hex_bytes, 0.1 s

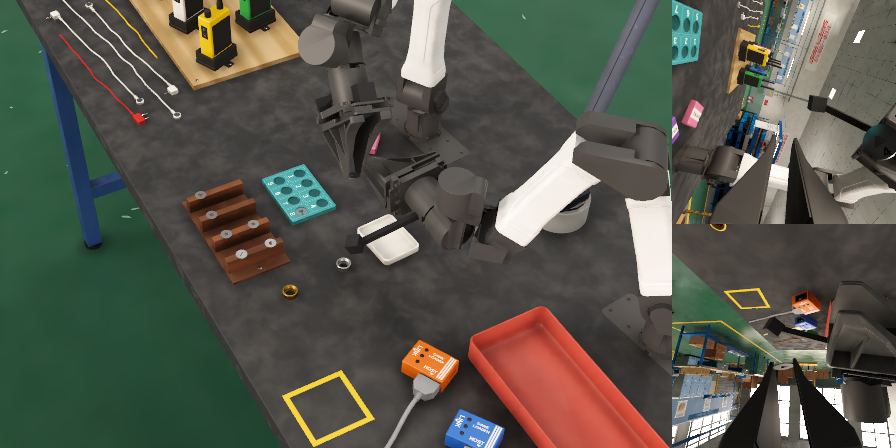R 33 1138 1226, 19 66 -73, 89 20 41, 18. L 57 1179 1281, -48 -4 88, -8 -99 -9, 16. Camera 2207, 1 71 70, 100 -1 0

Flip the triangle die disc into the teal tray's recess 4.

7F78077F37BE80D7A2C6180180F7FF7FA803861CA2
